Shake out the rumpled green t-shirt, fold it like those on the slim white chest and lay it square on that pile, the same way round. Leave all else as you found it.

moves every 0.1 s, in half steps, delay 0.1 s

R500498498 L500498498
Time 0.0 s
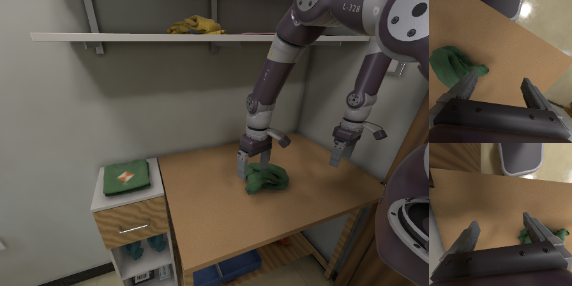C527 R616600408500600500420500440094e622474395 L532597386500600500420500440094e546483348

L488494498503498503500
L470486496507498506500
L448478495510496510500
L427470495516494514500
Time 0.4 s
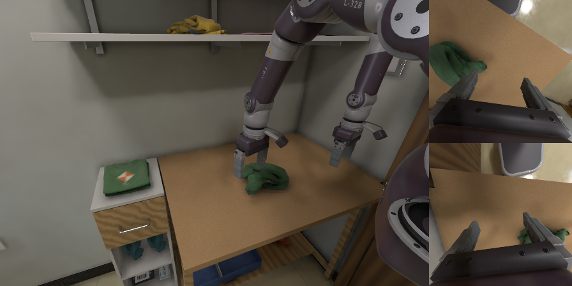C527 R616600408500600500420500440094e622474395 L526595386496600504421499439094e544481345

L417464497519492516500
L413464494519492518500
L413462494519492518500
L413462496519492518500
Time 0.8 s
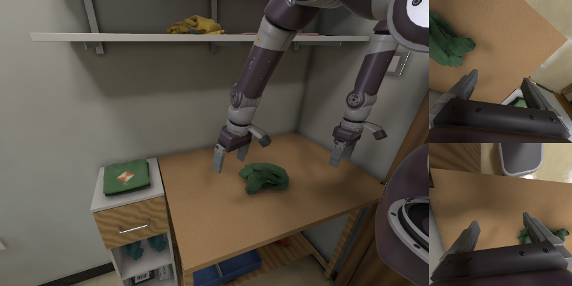C527 R616600408500600500420500440094e622474395 L507587385483597518425499434094e539476338

L413462496519492518500
L411462495519492518500
L411462493519492518500
L413460494519492518500
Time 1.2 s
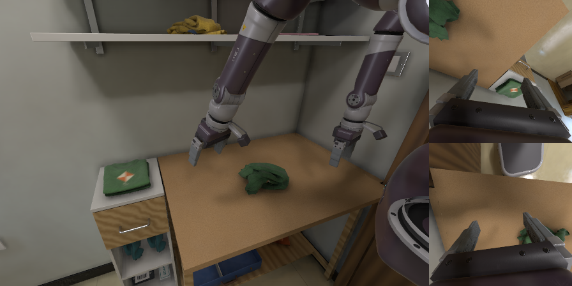C527 R616600408500600500420500440094e622474395 L490580385472592528428499430094e535475333

L413460494519492518500
L411458493519492518500
L424464494515492515500
L440470495512494513500
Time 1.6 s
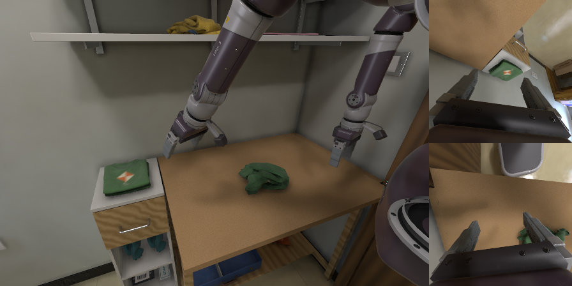C527 R616600408500600500420500440094e622474395 L472572383459583538433500426094e530475328

L462480498509496508500
hold
hold
L500496498500500502500
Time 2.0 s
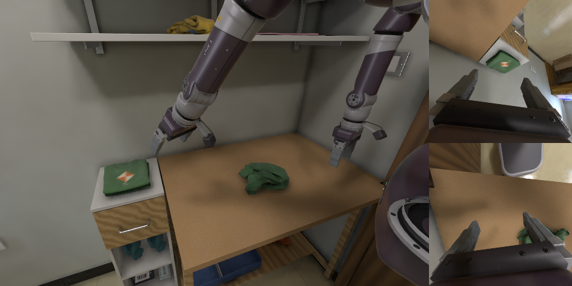C527 R616600408500600500420500440094e622474395 L465570383454579540434501424094e528476325

hold
hold
hold
hold
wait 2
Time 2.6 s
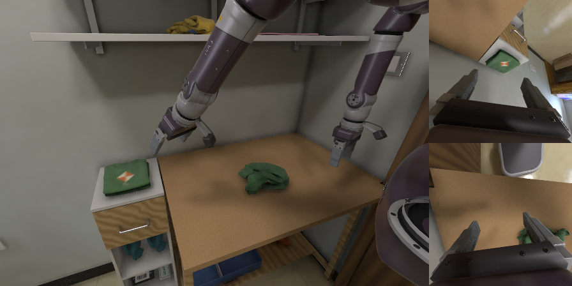C527 R616600408500600500420500440094e622474395 L465569383454579540434500424094e529477325

L503498497
hold
hold
L504498499
L519506498499498496500
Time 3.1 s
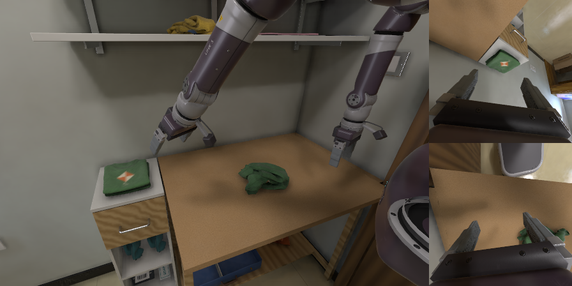C527 R616600408500600500420500440094e622474395 L465569383453579540434500424094e529477325

L538514496497494493500
L559524494494490489500
L577532492493488486500
L584536491493486484500
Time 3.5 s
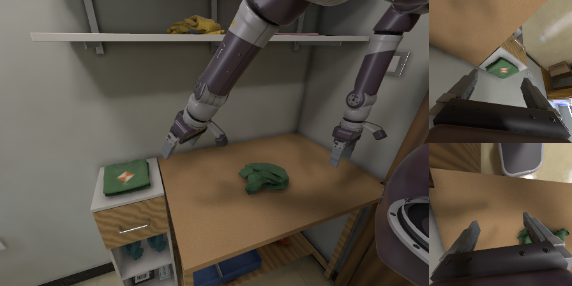C527 R616600408500600500420500440094e622474395 L477575382457584534440502420094e536479324

L584538491493486484500
L583538493492486482500
L585538494492486482500
L586538492494486482500
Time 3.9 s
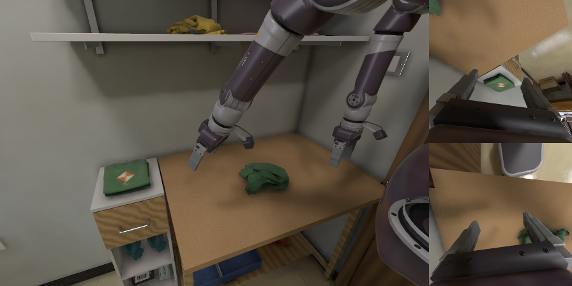C527 R616600408500600500420500440094e622474395 L492582381464589526448504414094e541481325

L584536491493486484500
L584536491491486484500
L586536492492486482500
L586536492494486482500
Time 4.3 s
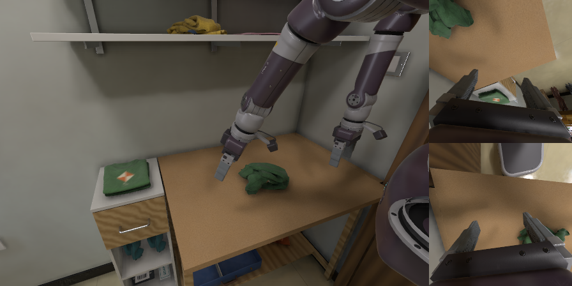C527 R616600408500600500420500440094e622474395 L513591379473595516460504408094e549484329

L586536492494486482500
L584536491494486482500
L584536491494486482500
L586536492492486482500
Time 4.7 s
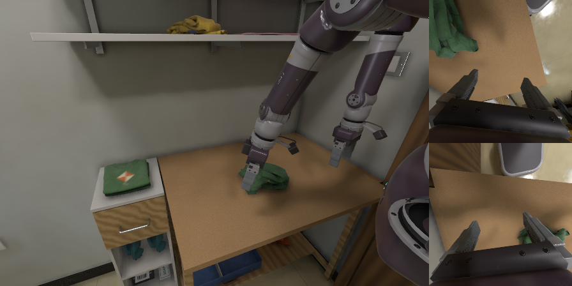C527 R616600408500600500420500440094e622474395 L531599378483598509471504404094e554487334

L586536492492486482500
L585534494494486480500
L581532495495486483500
L567526494495490485500
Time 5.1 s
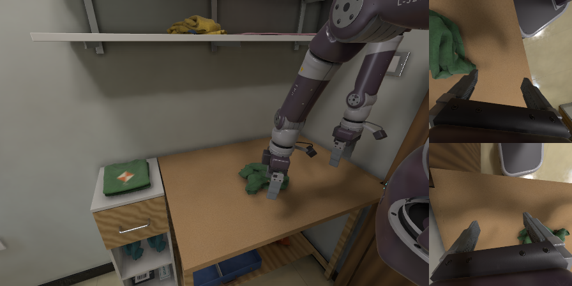C527 R616600408500600500420500440094e622474395 L549607377495600502482501402094e559491339

L548518494496492489500
L525510497499496494500
L509502498
hold
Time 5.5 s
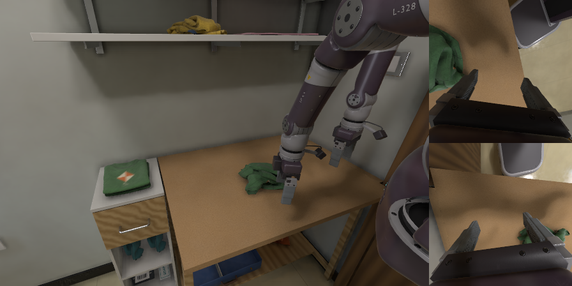C527 R616600408500600500420500440094e622474395 L556610376499600500486500401094e561492341

hold
hold
hold
B503503496
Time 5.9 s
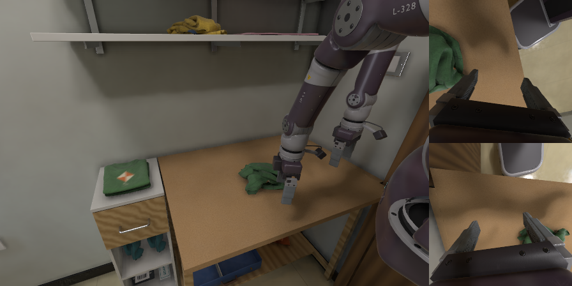C527 R616600408500600500420500440094e622474395 L556609376500600500486500401094e561492341

B511510485
B521519471
B531528458
B539534448
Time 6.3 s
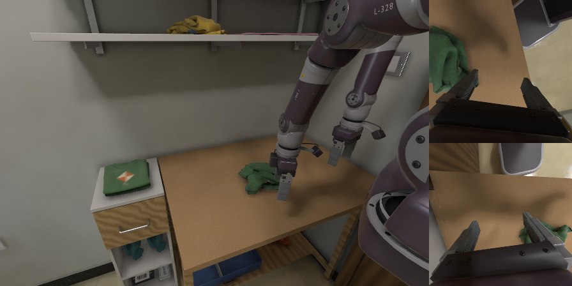C527 R614600410499600500415500447094e618474396 L552609383499600501478500403094e553492347

B543537444
B542537444
B537533450
L505498497 B529526460
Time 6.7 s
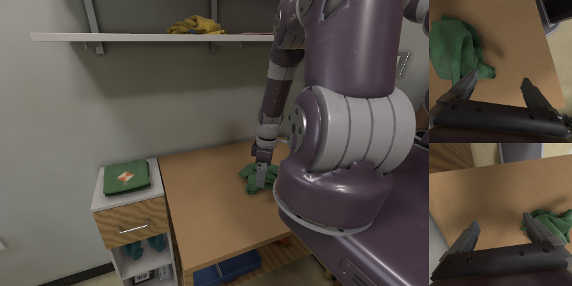C527 R607600415500600500408500462094e610474400 L541610399500600500462500408094e538492363

L507496495500500500500 B519517474
L507496495 B508507489
hold
hold
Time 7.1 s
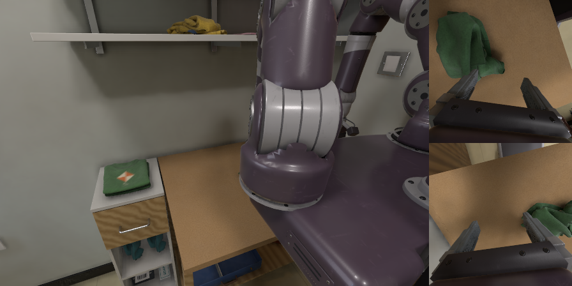C527 R606600416500600500406500466094e609474402 L540610403500600500457500410094e535492368

hold
hold
hold
hold
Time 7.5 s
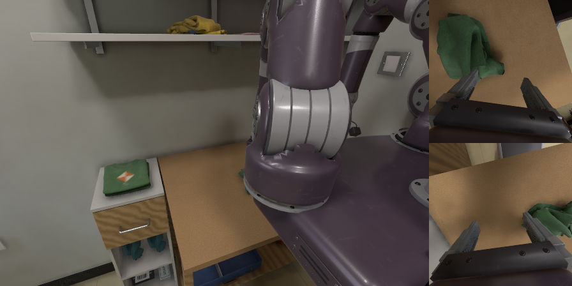C527 R607600417500600500406500466094e608474402 L540610404500600500458500409094e534493368

hold
hold
hold
R492498498500494500460 L491496494502504500500
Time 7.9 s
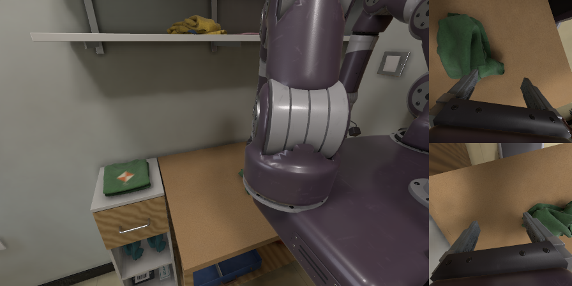C527 R607600416500600500406500466094e608474402 L540610403500600500458500409094e534492368

R484498499500486500460 L482492488502510502500
R476498499500478500460 L473488482503514503500
R470498498500472500500 L466484476505518505500
R468500497500468500500 L464482476505520505500
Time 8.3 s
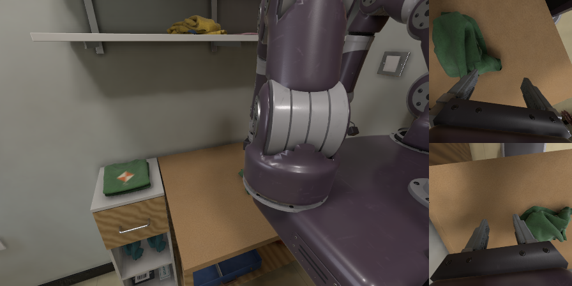C527 R602600417500600500412500452052e605475401 L535607400498600503448502414094e532489365

R466500497500468500500 L464484476505520505500
R467500499500470500500 L466484476505520505500
R467498499500470500500 L466484476505520505500
R467498499502468500500 L468484477505518505500
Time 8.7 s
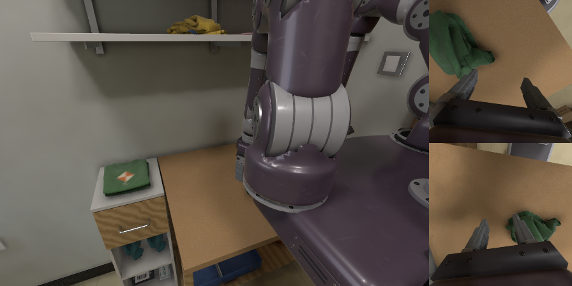C527 R595600417501600500426500433052e599475401 L527604395496600508436503424094e528485360

R470500498502468502500 L468484477505518507500
R470500498500470502500 L468486477505520507500
R470500498500470500500 L470486479505520505500
R469502500500468500500 L471486482505520505500
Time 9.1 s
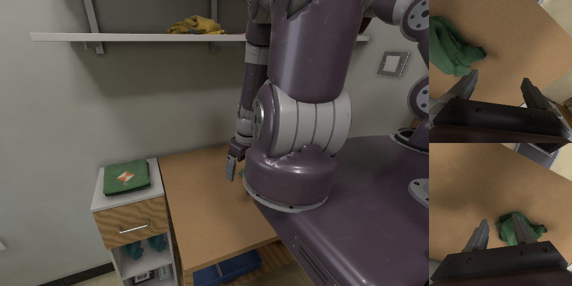C527 R588600417500600500444500417052e594476400 L520601391493599513425503434094e525481354

R469502500500468500500 L471484482505520505500
R469500500500470500500 L474486480503518505500
R470500498500470502500 L476486480503518507500
R472502498500470502500 L475486482505520507500
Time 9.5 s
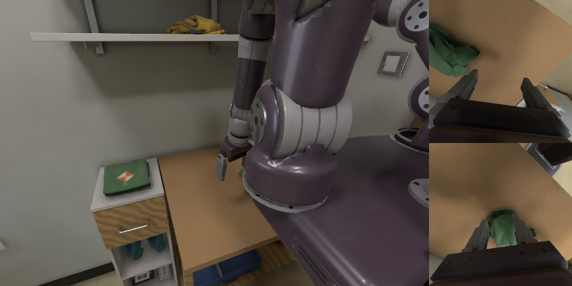C527 R581601417500600500466500406052e590477399 L514598387492598517416502446094e522478349

R472502498500470500500 L475486482505520505500
R469500500500468500500 L477486483505520505500
R469500500500468500500 L479486485505518505500
R472502498500470502500 L481488486505518505500
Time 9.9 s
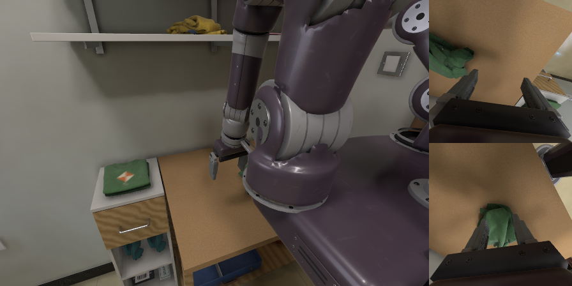C527 R574602417501600499489500401052e585478398 L508595384491597523408501460094e520476343

R472502498502470502500 L483488486507518504500
R474502499502468500500 L483488484508518502500
R474502499500468500500 L483486486510518500500
R471504500500470500500 L483488486510518500500
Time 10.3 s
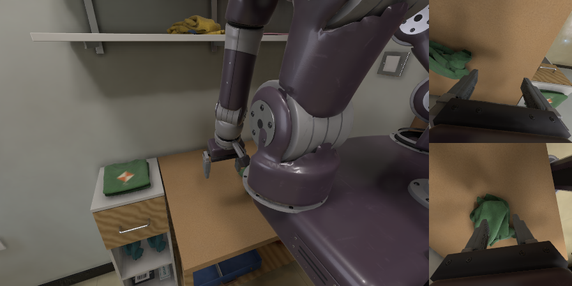C527 R569602417501600500510500401052e582479397 L505593381493596529404502472094e518474340

R472504498500470502500e489506496 L484488488510518500500e475486501
R474504499500468502500e495504495 L484488486510518500500e470484508
R474506499500468500500e495506495 L484488486510518500500e469486504
R474508499500470500500e493508492 L486488487508518500500e469490502
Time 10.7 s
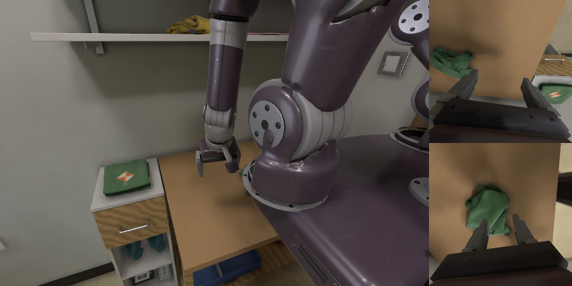C527 R562604417500600500537500407052e578482396 L501591378499593538401504488094e511471340

R474510499502470500500e495508493 L488488487508518500500e467490501
R474510499502470500500 L491488486510518500500
R474512499500470500500 L489488485510518500500
R474512499500470502500 L488488487510518500500
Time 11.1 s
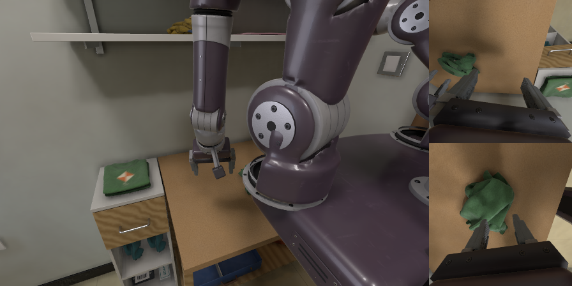C527 R555606417501600500557500418052e574486395 L498588375505590544400505503094e504469339

R474512499500468502500 L490490488511518498500
R474512499500468500500 L492490488511518498500
R476514499500470500500 L492490488510518500500
R476516499500470502500 L492488488508518500500
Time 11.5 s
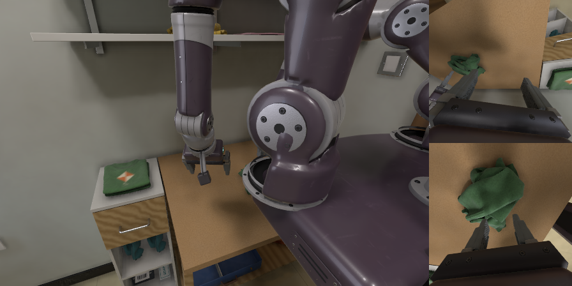C527 R549610417501600500575499434052e570490395 L495586373513586550402505517094e498469336

R476516499502470502500 L495490487508518500500
R476516497502470502500 L494490489510518500500
R476516499500468502500 L494490489510518500500
R478518499500468500500 L496490489511520498500
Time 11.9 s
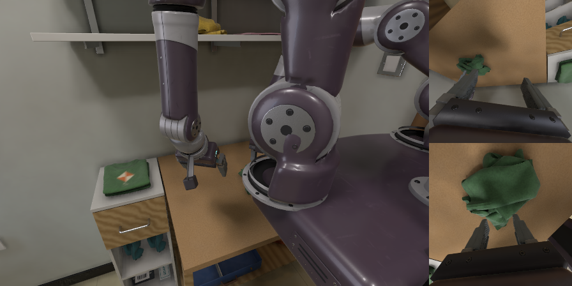C527 R543614417500600500589500454052e567495394 L493584370520582553405503531094e493469333

R478518499500470500500 L496490489511520498500
R476518499500470502500 L496490489508518500500
R478518499502470502500 L498490489508516500500
R484514499502476500500 L502492492508514500500
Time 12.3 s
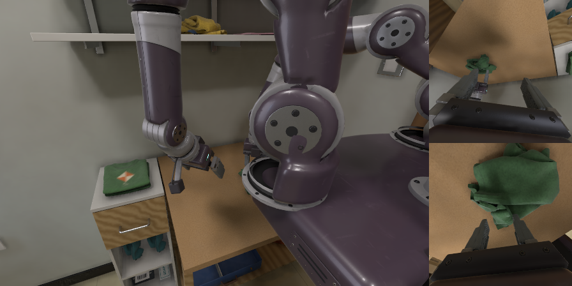C527 R539618417500600500596499473052e564499394 L492583368528579555410501543094e489469331

R488510498500484500500 L501494494506510499500
R494504499500492502500
L502498498500502500500
hold
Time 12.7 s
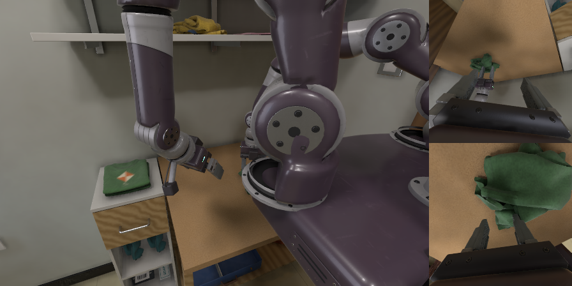C527 R536620416500600500599500484052e562502394 L492582367532576556413500549094e486470329

hold
hold
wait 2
R502496498
L504498499
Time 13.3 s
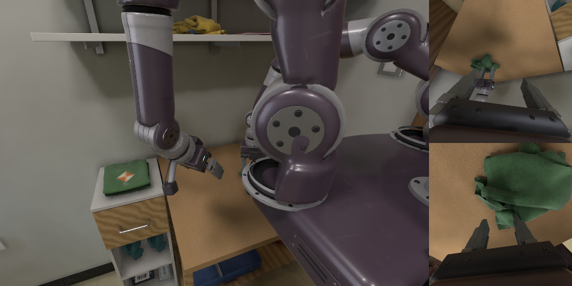C527 R536620417500600500599500483052e562502394 L492582367532577556413500549094e486470329

hold
hold
hold
R502508498
R502518500
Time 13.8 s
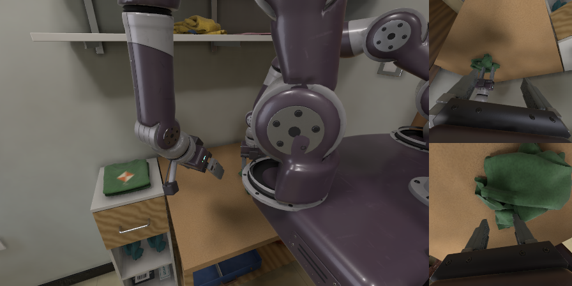C527 R536619416500600500599500483052e562502394 L492582367532577556413500549094e486470330

R500528500
R498536502
R498540502502498500500
R500538500
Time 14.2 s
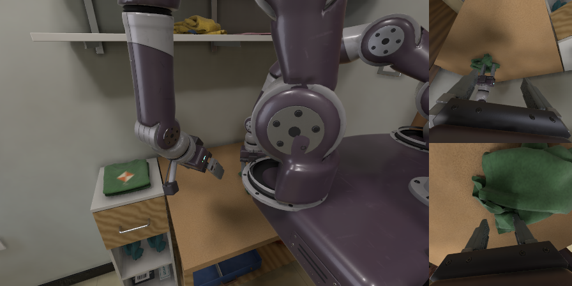C527 R536627417500600500599500484052e560510395 L492582367532577556413500549094e486470330

R500532500
R500522500
R500512500
hold
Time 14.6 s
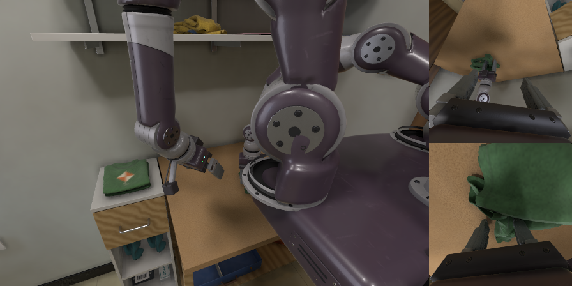C527 R535633417501600500599499484052e560514395 L492582367532577556413500549094e486470330

R502504498
hold
hold
hold
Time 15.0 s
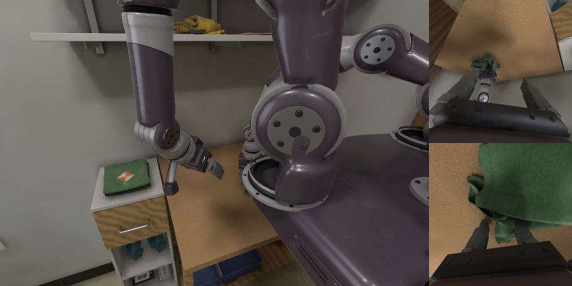C527 R535633417501600501599499484052e559514395 L492582367532577556413500549094e486470330

hold
R502508500
R502512500
R502514498
R502498500500500502500
R502498500
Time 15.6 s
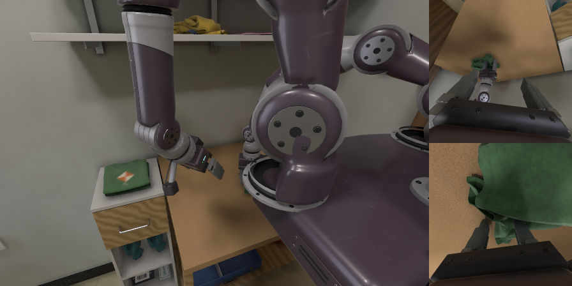C527 R535633417502600501599498484052e559514395 L492582367532577556413500549094e486470330

hold
hold
hold
hold
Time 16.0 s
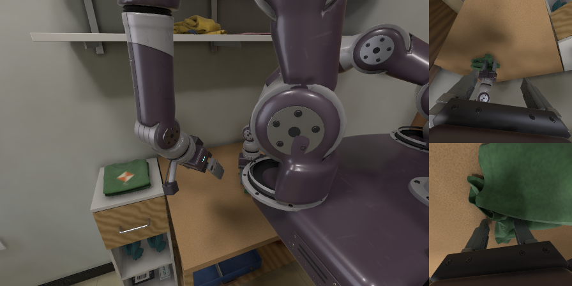C527 R535633417501600500599499484052e559514395 L492582367532577556413500549094e486470330

hold
R502502498500500502460
R502502498499500504460
R502502498499500504460
hold
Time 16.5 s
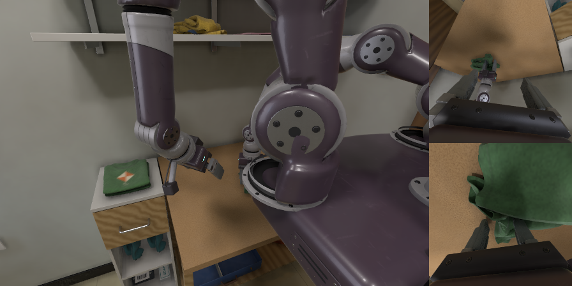C527 R535633417500600500599500484050e560514396 L492582367532577556413500549094e486470330

R500502500502500502465
hold
hold
R502502498500500500500
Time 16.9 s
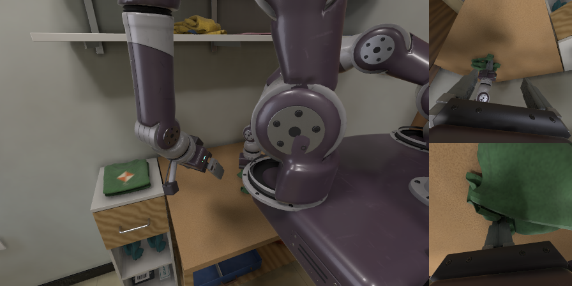C527 R535633417500600500599500484004e560514396 L492582367532577556413500549094e486470330

hold
hold
hold
R502504498
hold
hold
R502502498
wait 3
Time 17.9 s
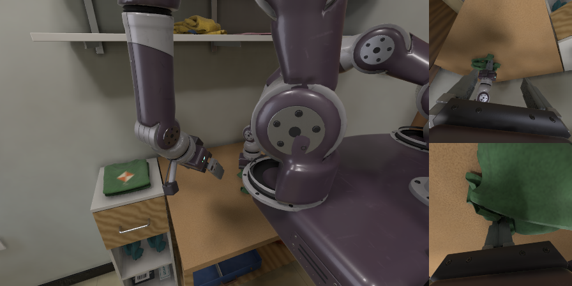C527 R535633417500600500599500484004e560514395 L492582367532577556413500549094e486470330

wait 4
R502504500
hold
hold
R502484500502504502500
R504464501503508503500
R506442501505512503500
R506424499507514504500
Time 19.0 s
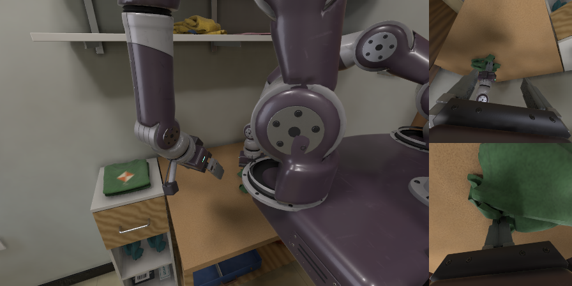C527 R535628418499600502598502480004e561507394 L492582368532577556413500549094e486470330

R508418500507516504500
R508420502507518504500
R510422502507518504500
R510424502507518506500
